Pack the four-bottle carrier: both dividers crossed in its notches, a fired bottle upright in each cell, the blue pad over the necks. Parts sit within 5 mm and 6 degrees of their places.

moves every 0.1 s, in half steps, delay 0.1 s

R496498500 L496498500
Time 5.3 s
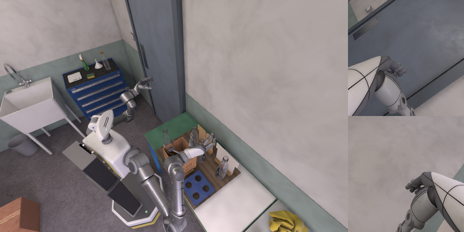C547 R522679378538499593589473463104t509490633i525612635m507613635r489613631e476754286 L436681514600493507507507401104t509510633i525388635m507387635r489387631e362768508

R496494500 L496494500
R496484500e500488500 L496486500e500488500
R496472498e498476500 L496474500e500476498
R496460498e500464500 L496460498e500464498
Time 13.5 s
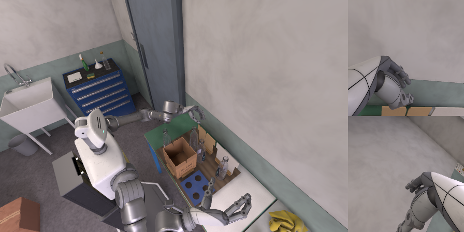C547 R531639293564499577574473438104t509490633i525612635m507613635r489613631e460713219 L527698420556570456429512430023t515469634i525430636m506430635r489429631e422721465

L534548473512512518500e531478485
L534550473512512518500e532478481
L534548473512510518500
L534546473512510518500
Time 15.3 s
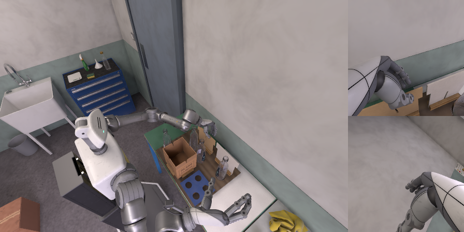C547 R531639293564499577574473439104t509490633i525612635m507613635r489613631e460713219 L544723407522591465415500447023t515469634i525430636m506430635r489429631e438710454

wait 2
L497508501
L498520504498498499500
L498532504
L497536501t500498500i500502500m500502500r500502500
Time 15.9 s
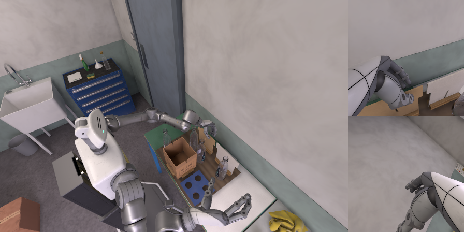C547 R531639293564499577574473439104t509490633i525612635m507613635r489613631e460713219 L544725407523591464416500446023t515469634i525430636m506430635r489429631e437712454

L496532500t501495500i500506500m500505500r500505500
L497522501t501495500m500505500r500505500e496508498
L497512501t501495500i500506500m500505500r500505500
L497504501t501495500i500506500m500505500r500505500
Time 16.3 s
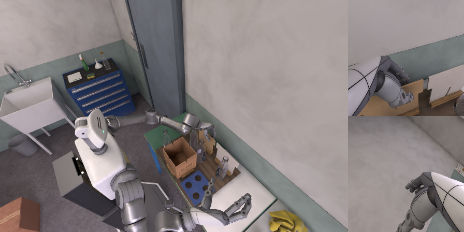C547 R531638293564499577574473439104t509490633i525612635m507613635r489613631e460713219 L544733408523590464416500446013t516464634i525436636m506435635r489434631e436716453

L496502500t501496500i500506500m500505500r500505500
Lt501496500i500507500m500505500r500505500
L497500501t501496500m500506500r500505500
Lt500499500i500503499m500503500r500506500
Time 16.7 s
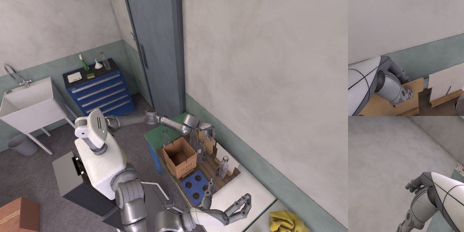C547 R531639293564499577574473439104t509490633i525612635m507613635r489613631e460713219 L544734408523590464416500446002t517460635i525442636m506441636r489440632e435716453

Lt501491496i499506497m500501498r500507500
Lt502481492i498510495m500503497r500503499
Lt503475490i497512495m500504497r500504498
Lt503476490r500505498
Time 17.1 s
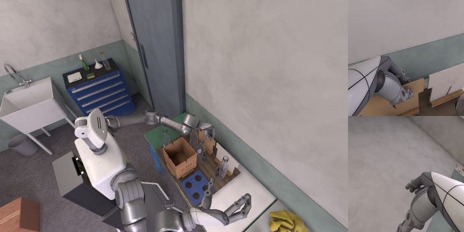C547 R531639293564499577574473439104t509490633i525612635m507613635r489613631e460713219 L544734408523591464416500446000t517459634i525444635m506443634r489443632e435716453

L496494498t502477491r500505498
L496476498t502478491
L496452500t502477491r500506497
L497428501t502477491
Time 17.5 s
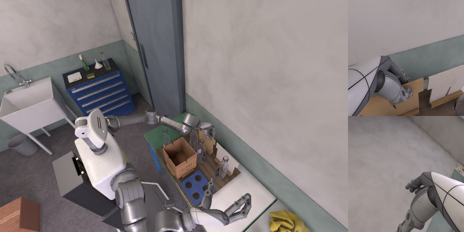C547 R531639293564499577574473439104t509490633i525612635m507613635r489613631e460713219 L544729408523590464416500446000t517459634i525444635m507443634r489443632e436714453

L497412501t502477491
L496402498t502477491e524436504
L496396498t502478491i497514494r500503499
L497394501t502478491
